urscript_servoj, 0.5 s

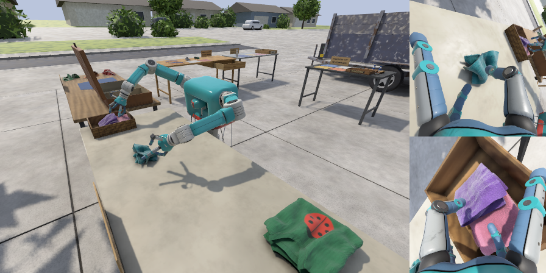R joints 119 58 -121 85 -87 41 54, 666 -284 103, 57 -1 -82, -82 1 -57, 59, tips 0 -37 123, 96 0 109, 0 36 123, -92 0 112. L joints 90 77 -93 68 -17 53 -77, 630 365 122, 43 -71 -56, 30 -47 83, 40, tips 0 27 123, 95 0 110, 0 -27 123, -96 0 108. Torso joints 299. Base. Camera 892 1174 640, -50 -72 -49, -82 58 -1
servoj([2.0740, 1.0073, -2.1053, 1.4807, -1.5102, 0.7224, 0.9345]) # right
rq_move(135) # right
set_thumb([0.000, -0.037, 0.123]) # right
set_index([0.096, 0.000, 0.109]) # right
set_middle([0.000, 0.036, 0.123]) # right
set_ring([-0.092, 0.000, 0.112]) # right
servoj([1.5665, 1.3447, -1.6214, 1.1783, -0.2953, 0.9216, -1.3368]) # left
rq_move(175) # left
set_thumb([0.000, 0.027, 0.123]) # left
set_index([0.095, 0.000, 0.110]) # left
set_middle([0.000, -0.027, 0.123]) # left
set_ring([-0.096, 0.000, 0.108]) # left
set_torso([0.299])
set_base([0.000, 0.000, 0.0000])

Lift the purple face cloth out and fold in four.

servoj([2.0709, 0.9914, -2.1384, 1.4777, -1.5361, 0.6726, 0.9714]) # right
set_ring([-0.096, 0.000, 0.108]) # right
set_index([0.097, 0.000, 0.108]) # left
set_ring([-0.097, 0.000, 0.108]) # left
